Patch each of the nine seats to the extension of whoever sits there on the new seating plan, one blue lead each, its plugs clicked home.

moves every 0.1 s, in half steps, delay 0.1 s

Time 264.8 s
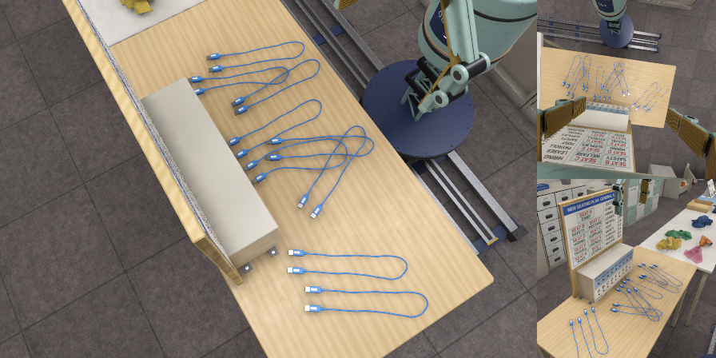C571 R536616336500600500551500414176e611518427

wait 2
R499504498
R496512498498500501500
R493520498497500502500
R489526498496498501500
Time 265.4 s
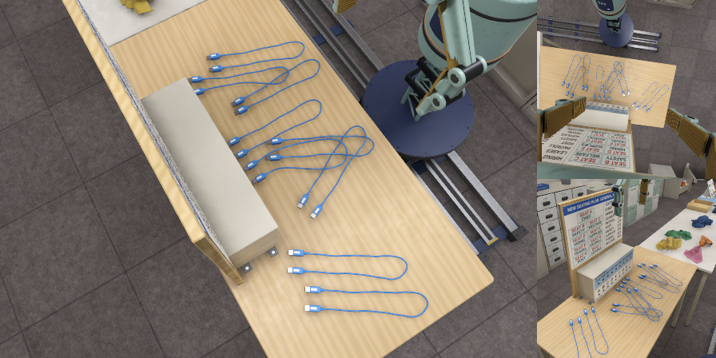C571 R535618336499600499551500414176e610518427

R486532498494498502500
R483540498492500503500
R483544498492500506500
R479550498492498506500
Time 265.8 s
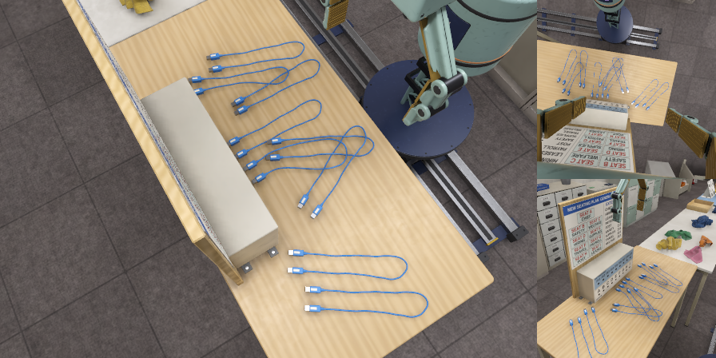C571 R532626335498600495552497415176e609518427

R477558500491498504500
R477560502489500506500
R478562504489500508500
R478566507487500510500
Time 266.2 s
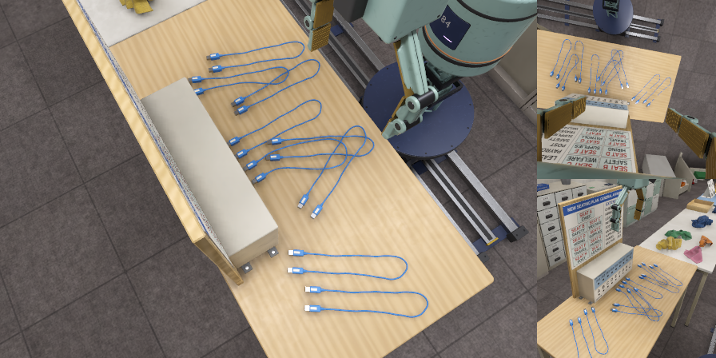C571 R527639335495599489553493416176e607518428

R476570511487500510500
R475570516487500512500
R476570518487500512500
R480570523487502512500
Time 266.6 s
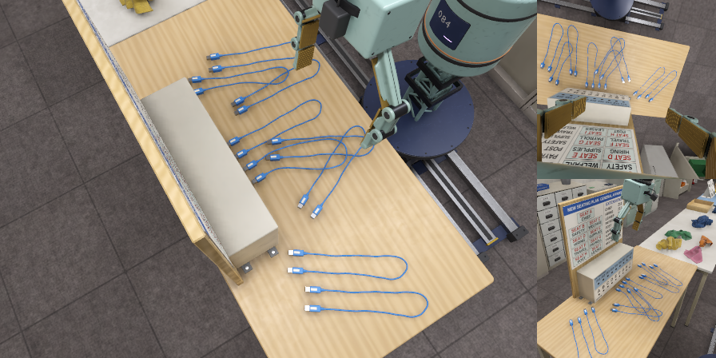C571 R522654338488597481554490416176e606518430

R478568527488502514500
R480566533489502516500
R482564536491502514500
R484560542491502514500
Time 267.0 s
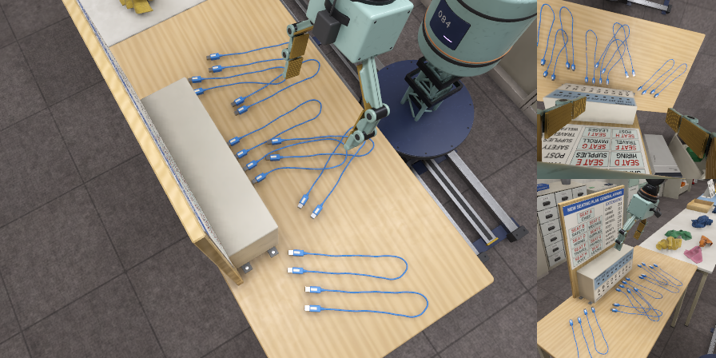C571 R518668344480594474554488417176e604518432

R487558545492504516500
R487552550492504516500
R490548553495504516500
R494544555496504515500
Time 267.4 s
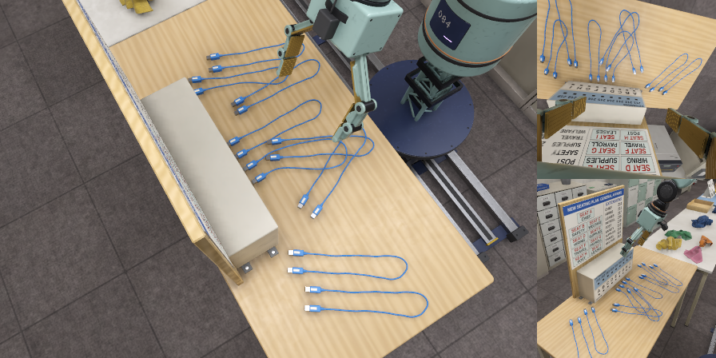C571 R515680354469590469553489416176e602518434

R497540555496504515500
R495536556496504515500
R496530558498504514500
R497526560500504513500
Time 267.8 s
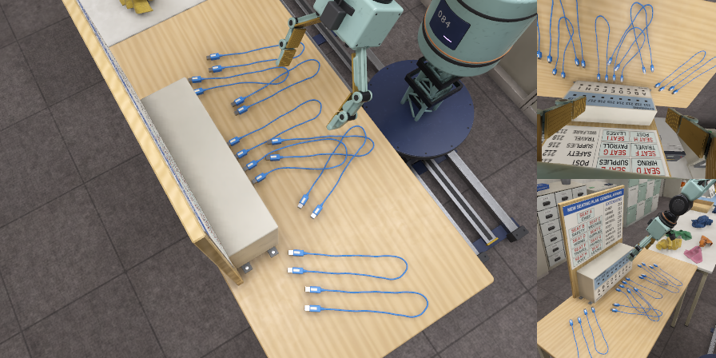C571 R515687364459585467552492415176e602518435

R494524562500504513500
R498522557501504512500
R501516552501504512500
R502512543502504509500
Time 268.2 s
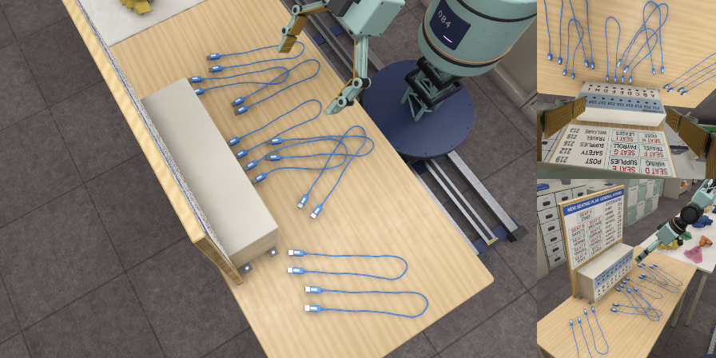C571 R515691376451581467551496414176e600518437

R502510539502504509500
R502508533503502508500
R503504528502502506500
R502502519501502504500
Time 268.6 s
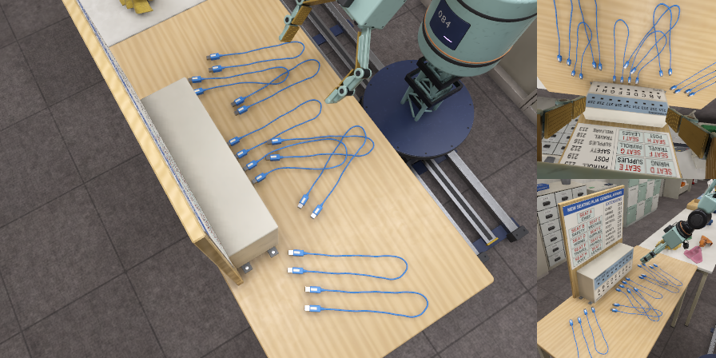C571 R516692383447578468550499414176e599518438

R502502513
R502502506501502502500
hold
hold
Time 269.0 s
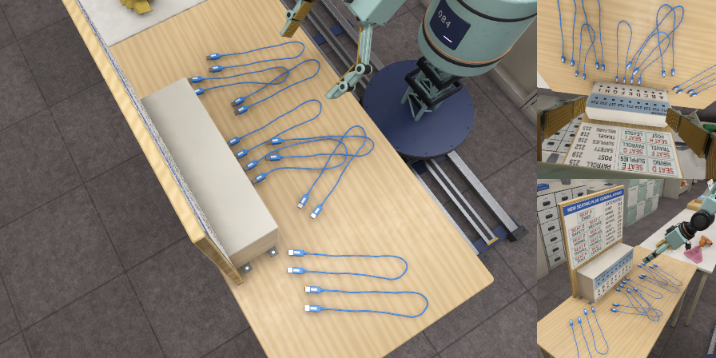C571 R516693385445577468550500413176e599518438

hold
hold
R496522495502502499460
R492548489502506499460
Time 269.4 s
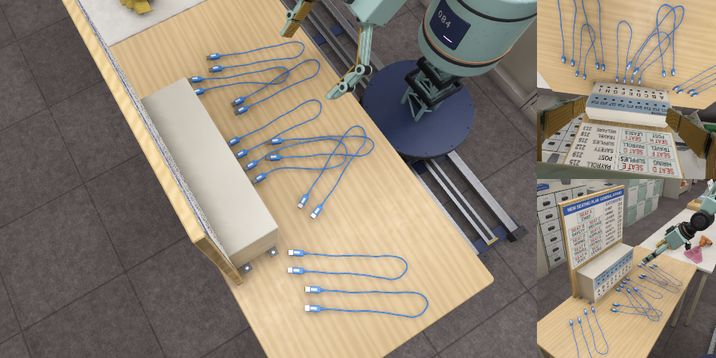C571 R516694385445578469549500413176e598519437

R482580476502514496460
R479594468501520494500
R477602462502524493460
R476604461504528492460
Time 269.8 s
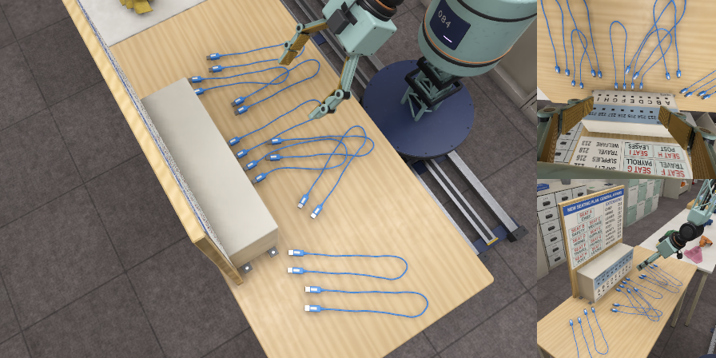C571 R512712378445580477537499407136e583531419

R477602462504528492460
R477602462502528493460
R475602464502528493460
R477602462502528493460
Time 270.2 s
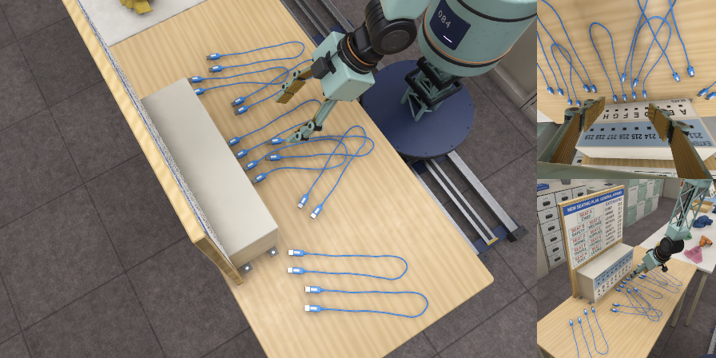C571 R506734371447584490517499401090e572548399

R478594464502524493460
R482584469502520496460
R486568478500514497465
R491554484499508498500
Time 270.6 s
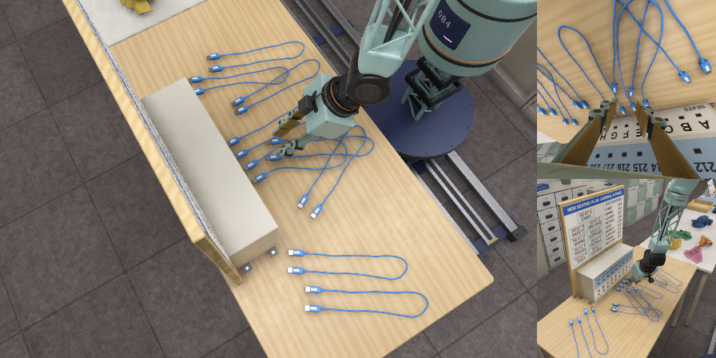C571 R502752364450586500501501400032e564565385

R494538492499504498500
R499526496
R498516497
R500508500
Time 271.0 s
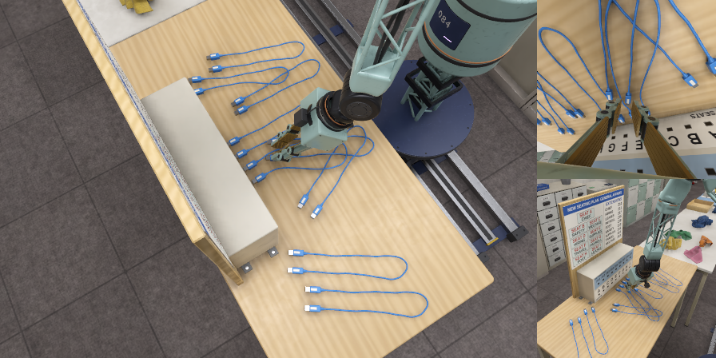C571 R501759363450587501499501400026e562570382

R500504500
hold
hold
R500512500500492500500
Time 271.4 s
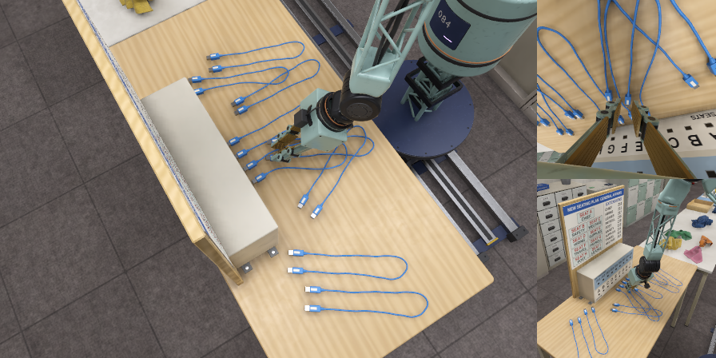C571 R501759363450587501500500400026e561571381

R503524500498486501500
R503526500498488501500
R502518499
R500512500500498500500
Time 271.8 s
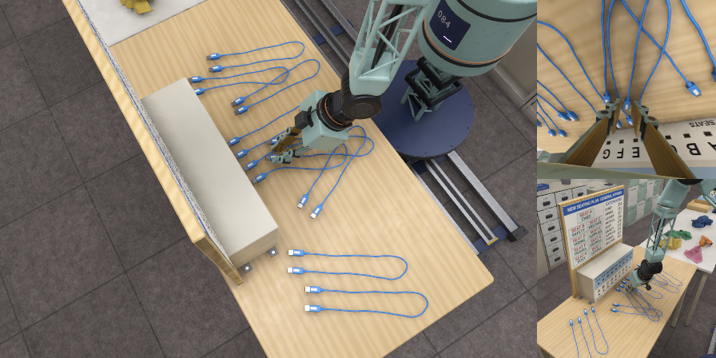C571 R502764363450586497507500400026e558574381

hold
R501502502
R500500500500500500474
R500502500
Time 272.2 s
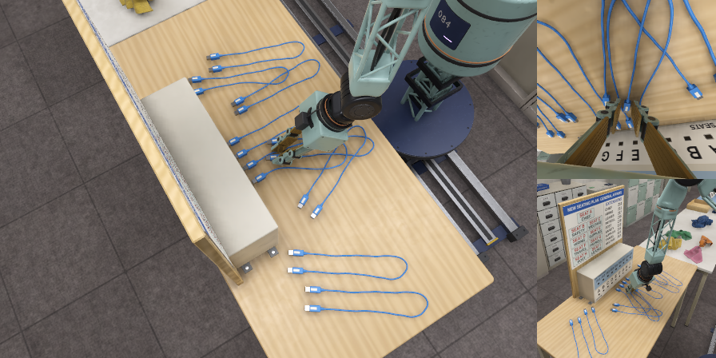C571 R502765363450586497507500400026e558575380

hold
hold
hold
hold
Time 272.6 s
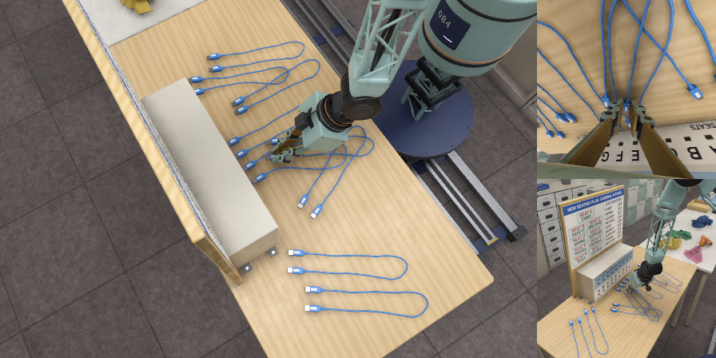C571 R502765363450586497507500400015e558575380

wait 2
R498480494500496500500
R495460484500492500500
R493456468499480498500
R488468451499468498500
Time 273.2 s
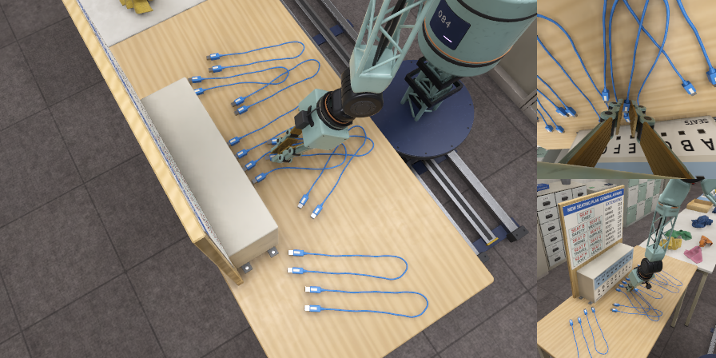C571 R501758360450586493514500401015e560570383

R486480445499462498500
R485484444497460500500
R484486442497460500500
R484486439497462500500
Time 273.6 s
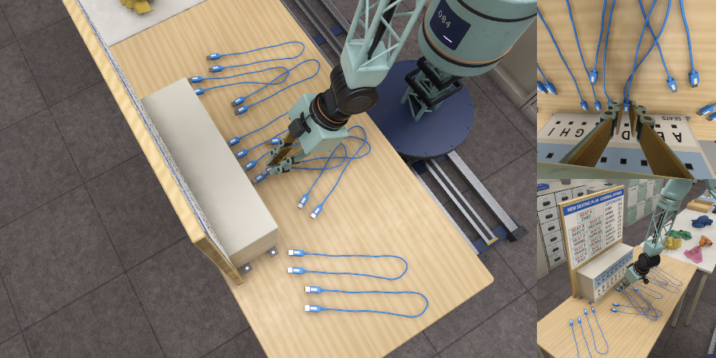C571 R498755348454587481540501408015e559568386

R483488440497474500500
R483496450497488500500
R481504464
R483508480496498501500
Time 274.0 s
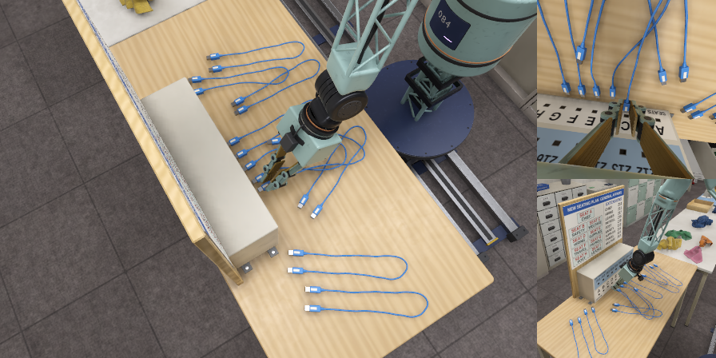C571 R494754338457587476551501414015e559569386

R487508492
R492506496
hold
hold
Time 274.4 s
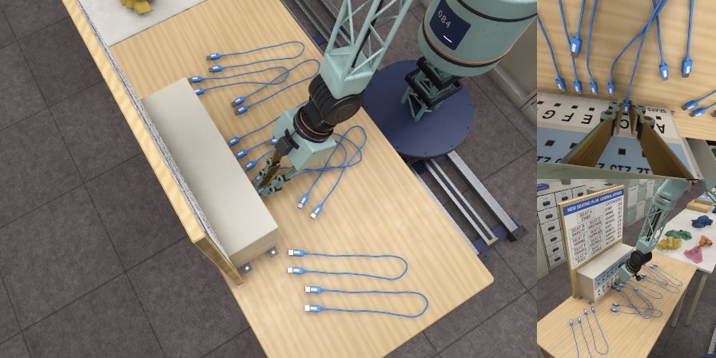C571 R493755337457586474551499414015e557571386

hold
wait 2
R496500498
R492500496
R490500493
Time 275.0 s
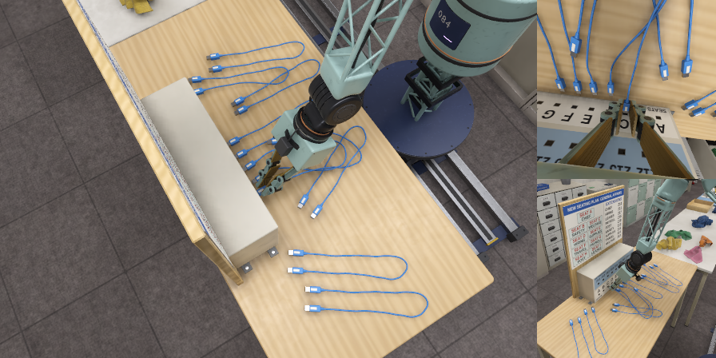C571 R492755337457586474551499414015e557571386

R488498491
R486498491501500502500
R482500489
R480500487
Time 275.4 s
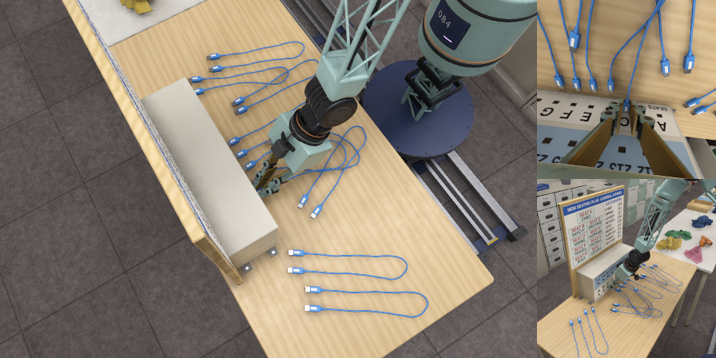C571 R490755335457587475551500414015e556572385

R478500487
R479500488
hold
hold
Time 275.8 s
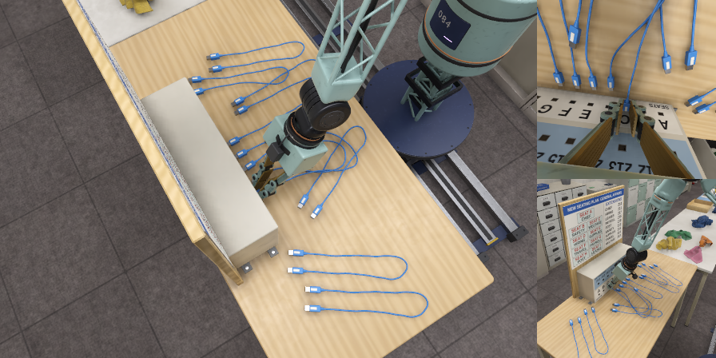C571 R488755334459588475551500414015e555572386

R492498496
R499500498498500504511
R500500500
hold
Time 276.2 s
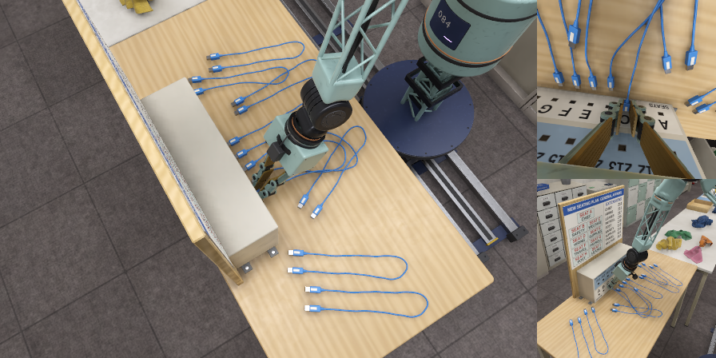C571 R489755334458587474551500414015e556572386

hold
R503496500
R510478503
R520458507500498500500
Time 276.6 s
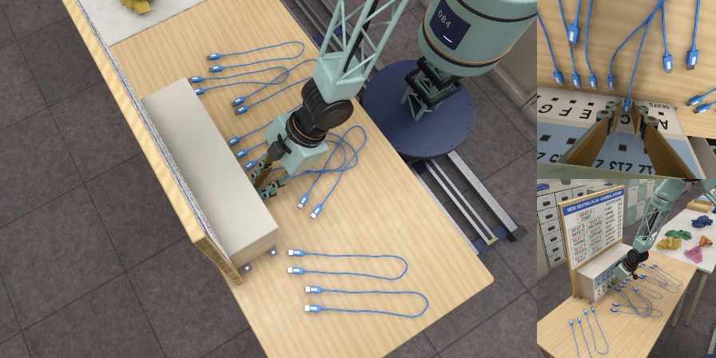C571 R489755334457586474551500414026e557571386

R543454508500490500500
R564468505500478500500
R574488499502470499500
R576500498502466499500
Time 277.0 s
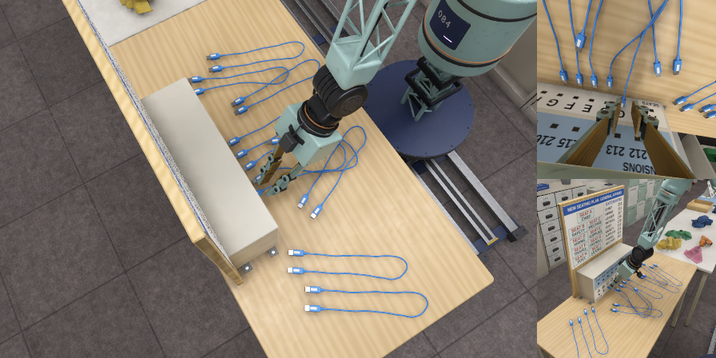C571 R499747335459586470560500420026e563562389

R578512497500464497500
R582520496499462496500
R569532495499466496500
R548546497500472497500
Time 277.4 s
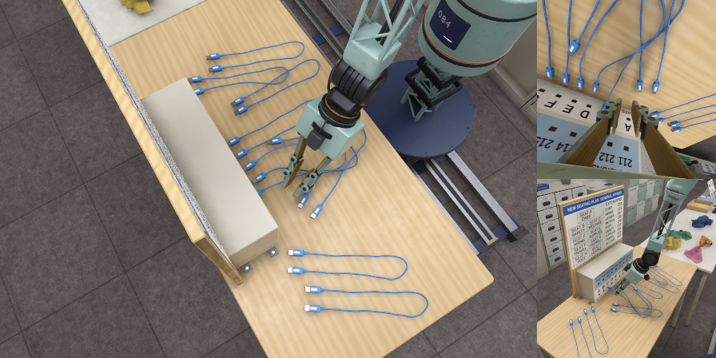C571 R515749335468586461578501437026e563562388

R526550498499480496500
R512540499
R503524500498496497500
R500514500
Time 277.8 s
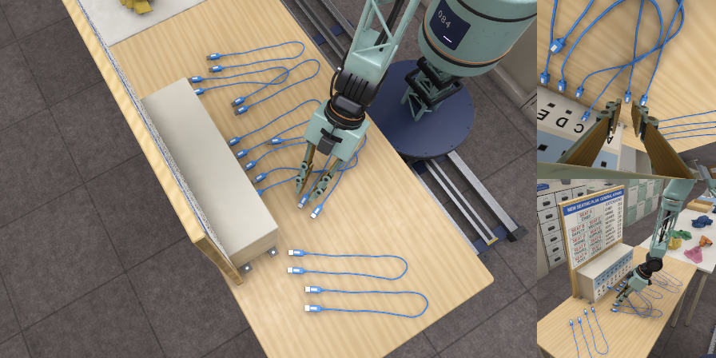C571 R520758334473587458584500446026e559569386

R498506501
hold
R500502500
hold
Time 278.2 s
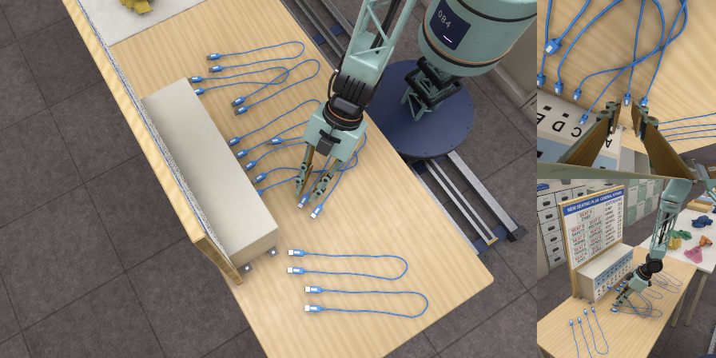C571 R520759334474587457585500447026e558570386

hold
R500510500
R500524500
R499530498
R499524498
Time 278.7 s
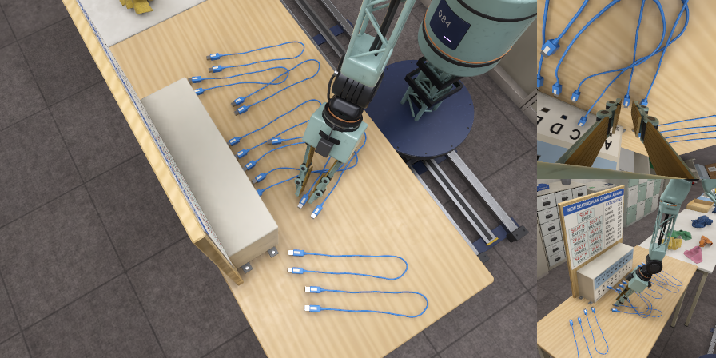C571 R520762334474587457585500447026e556573384

R500514500
R500510500
hold
R500502500
